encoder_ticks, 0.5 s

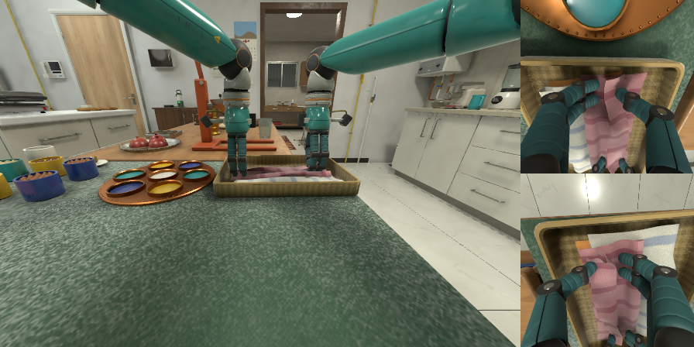R joints 104 39 -75 55 90 -87 -142, 635 -140 25, -5 0 -100, -100 0 5, 30, tips 0 -23 145, 12 23 147, -12 23 147. L joints 119 34 -103 63 -71 69 50, 613 50 26, 3 -1 -100, 100 -1 3, 22, tips 0 20 146, 12 -19 147, -12 -19 146. Torso joints 397. Base. Head 0 22. Camera 190 0 181, 93 0 -38, 0 -100 0
3233,2494,1191,2679,3077,1063,437,30,0,-23,145,12,23,147,-12,23,147,3403,2432,880,2769,1235,2832,2620,22,0,20,146,12,-19,147,-12,-19,146,397,0,0,2048,2047,2299

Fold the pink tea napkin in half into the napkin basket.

3235,2483,1191,2654,3077,1062,423,41,0,-32,146,12,27,147,-12,27,147,3387,2395,896,2670,1267,2881,2556,56,0,36,146,12,-35,147,-12,-37,146,397,0,0,2048,2048,2297
